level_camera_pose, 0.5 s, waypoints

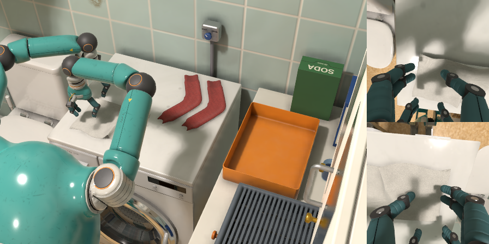R -406 1267 1264, 1 100 3, -96 0 26, 50, tips 0 -34 145, 12 33 146, -12 33 147. L -382 1261 1369, -4 100 -4, 96 3 -28, 50, tips 0 34 146, 12 -33 147, -12 -33 147. Base. Camera 2181, -2 72 69, 100 3 0
R398817566501600503404500526050t500500500i500500500m500500500 L404815592496600496596503472050t500500500i500500500m500500500 B500500500

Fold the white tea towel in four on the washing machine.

R392818568503600505407501537051i500501500 L404816591498600495592500462051t500501500m500499500
